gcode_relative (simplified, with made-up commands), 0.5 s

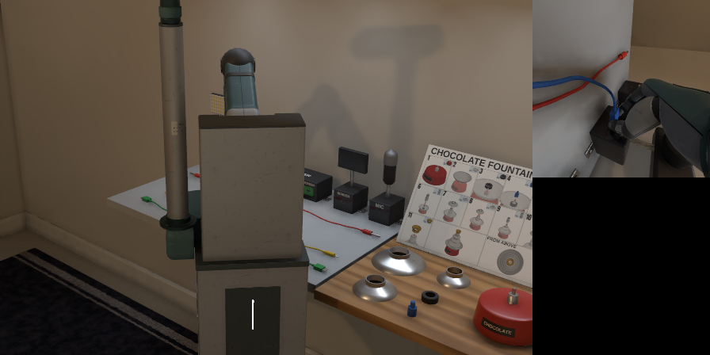R 718 -24 43, 54 -54 -65, 69 72 -3, 6, tips 17 32 124, 15 61 126, 7 45 62. Base. Camera -1645 134 946, 92 -10 -37, -10 -99 1

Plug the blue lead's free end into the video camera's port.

G91 G1 X0.0 Y0.0 Z0.0 A0.0 B0.0 C0.0 S20.4
M100 (thumb) -0.1 -21.3 3.4
M100 (index) -1.8 23.3 3.1
M100 (middle) 0.0 -1.0 4.1
